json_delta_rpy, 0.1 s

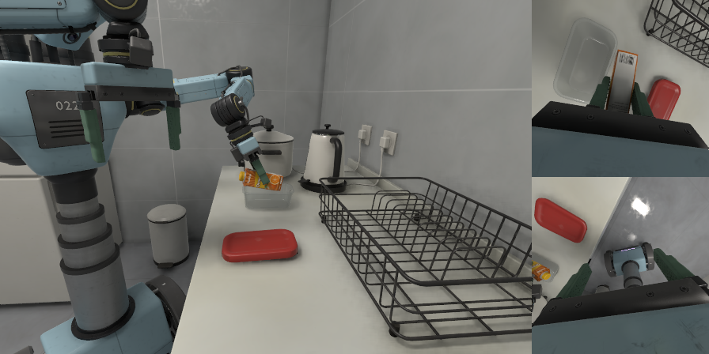R 476 1 258, 0 0 -100, 0 -100 0, 110. L 448 342 117, 36 28 -89, 79 -60 14, 36. Camera 887 -176 345, -60 73 -31, 77 64 2

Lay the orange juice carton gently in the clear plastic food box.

{"right": {"position": {"x": 0.0, "y": -0.1, "z": 0.0}}, "left": {"position": {"x": -7.2, "y": 9.7, "z": 0.6}, "rotation": {"roll": 3.1, "pitch": -0.7, "yaw": -1.6}, "grip": 0.29}}
